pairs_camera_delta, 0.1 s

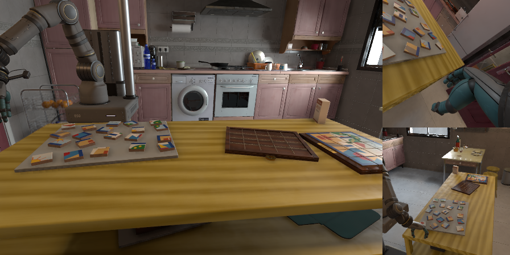R -606 -36 671, -1 95 33, 46 29 -84, 50, tips 13 8 105, 18 71 106, 3 71 105. Base. Camera 1095, 2 -94 -33

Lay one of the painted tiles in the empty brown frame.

position x=-1 y=+1 z=-1 thumb thumb_x=+0 thumb_y=+0 thumb_z=+0 index index_x=+0 index_y=+1 index_z=+0 middle middle_x=+0 middle_y=+0 middle_z=+0 | base forward=-2 left=+4 turn_left=+0.1
